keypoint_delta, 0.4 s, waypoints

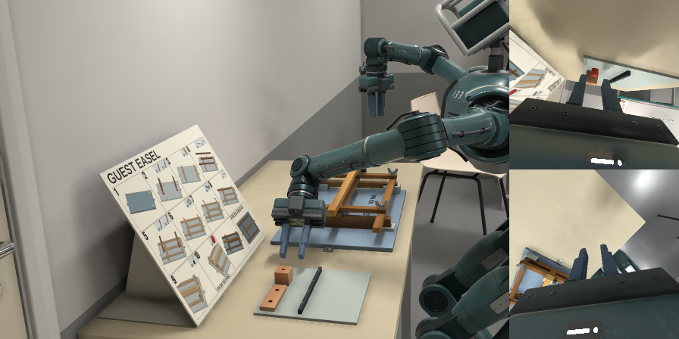R 373 348 1930, 1 100 1, 85 -1 53, 24. L 50 499 1187, -23 63 -74, 95 0 -30, 28. Base. Camera 1323, -2 26 97, 100 6 0

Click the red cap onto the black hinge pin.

R500500500 L491521474
